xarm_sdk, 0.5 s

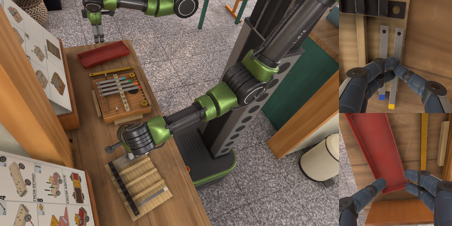R 526 -344 147, -1 0 -100, -1 100 0, 28, tips 0 -23 145, 12 22 147, -12 22 147. L 534 191 25, 0 0 -100, 21 -98 0, 0, tips 0 6 145, 12 -7 147, -12 -7 147. Base. Camera 618 556 808, -30 -51 -81, -92 36 12
right.set_servo_cartesian([526.5, -344.2, 146.6, -179.9, -0.4, -179.4])
right.set_gripper_position(190)
right.move_thumb(0.0, -23.0, 145.3)
right.move_index(11.5, 22.1, 146.7)
right.move_middle(-11.5, 22.4, 146.6)
left.set_servo_cartesian([534.2, 191.2, 24.6, 179.8, -0.1, 11.8])
left.set_gripper_position(0)
left.move_thumb(0.0, 6.0, 145.1)
left.move_index(11.5, -6.6, 147.2)
left.move_middle(-11.5, -6.8, 146.7)
base.move(0.0, 0.0, 0.0)

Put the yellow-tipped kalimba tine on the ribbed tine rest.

right.set_servo_cartesian([526.6, -344.1, 146.6, -180.0, -0.4, -179.4])
right.set_gripper_position(193)
right.move_thumb(0.0, -22.9, 145.2)
right.move_index(11.5, 22.2, 146.6)
right.move_middle(-11.5, 23.1, 146.5)
left.set_servo_cartesian([534.0, 191.2, 24.0, 179.8, 0.0, 11.8])
left.set_gripper_position(39)
left.move_thumb(0.0, 12.6, 144.9)
left.move_index(11.5, -11.6, 146.4)
left.move_middle(-11.5, -10.7, 146.5)
base.move(0.0, -0.1, 0.0)
